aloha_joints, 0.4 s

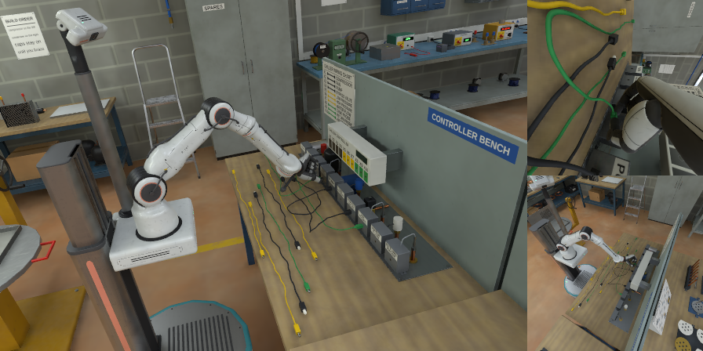R joints -17 52 91 -41 -36 -24, 802 305 33, 78 0 -62, 0 100 0, 0, tips 24 53 154, 26 82 157, 9 64 89, -15 61 79, -31 59 72. Torso joints 546. Base. Camera 278 -1170 912, 15 87 -47, 97 -22 -11
[-0.298, 0.912, 1.593, -0.718, -0.622, -0.416, 0.00, 0.024, 0.053, 0.154, 0.026, 0.082, 0.157, 0.009, 0.064, 0.089, -0.015, 0.061, 0.079, -0.031, 0.059, 0.072, 0.546, 0.000, 0.000, 0.000]

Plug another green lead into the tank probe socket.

[-0.294, 0.923, 1.574, -0.724, -0.625, -0.409, 0.00, 0.027, 0.071, 0.145, 0.029, 0.063, 0.146, 0.009, 0.064, 0.089, -0.015, 0.061, 0.079, -0.030, 0.058, 0.073, 0.546, 0.000, 0.000, 0.000]
